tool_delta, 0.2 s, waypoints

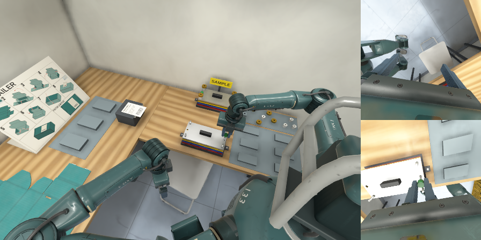R 231 690 480, 0 100 0, 95 0 -30, 17. L -60 657 250, 0 100 0, -30 0 95, 110. Base. Camera 1654, 2 77 63, 100 -2 0

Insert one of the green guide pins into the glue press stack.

R500500506500500500496 L500500500 B500500500
